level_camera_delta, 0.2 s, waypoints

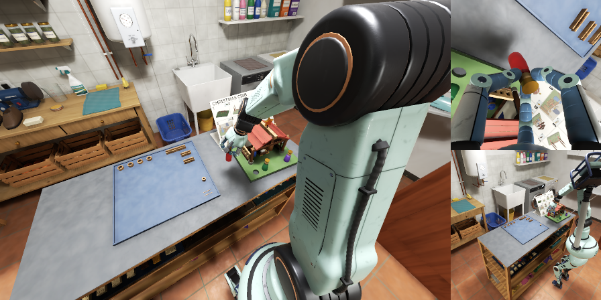R 19 509 482, -26 94 20, -46 -31 84, 15, tips 0 -16 146, 14 8 146, -14 7 146. Base. Camera 684, 0 73 69, 100 0 0

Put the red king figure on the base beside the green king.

R560492491500496499486t500508497i489494494m512494494 B500500500
